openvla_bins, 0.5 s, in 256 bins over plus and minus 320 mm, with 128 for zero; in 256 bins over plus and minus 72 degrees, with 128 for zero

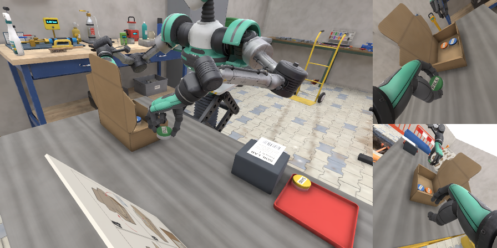R -305 -154 842, 6 97 24, 42 19 -89, 30, tips 15 24 124, 23 69 126, 6 69 125, -10 40 66, -21 39 59. L -64 17 585, -12 86 50, 92 28 -27, 39, tips 15 -19 124, 23 -72 125, 6 -74 125, -10 -42 56, -22 -42 51. Base. Camera 409, 7 -87 -49

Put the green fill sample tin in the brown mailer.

128 128 128 128 128 128 78 128 128 128 128 128 128 128 128 128 128 128 128 128 128 128 91 107 156 124 153 139 64 128 128 128 128 128 128 128 128 128 128 128 128 128 128 128 128 128 128
